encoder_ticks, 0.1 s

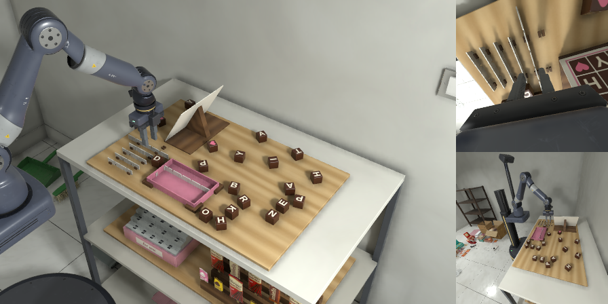R joints 18 43 85 0 52 -108, 514 -147 68, 1 0 -100, 100 -1 1, 30. Torso joints 520. Base. Camera -382 -1138 1085, 62 46 -63, 60 -80 0
2254,2539,3011,2051,2637,822,30,520,0,0,2048

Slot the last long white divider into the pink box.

2227,2538,3015,2054,2634,847,30,520,0,0,2048
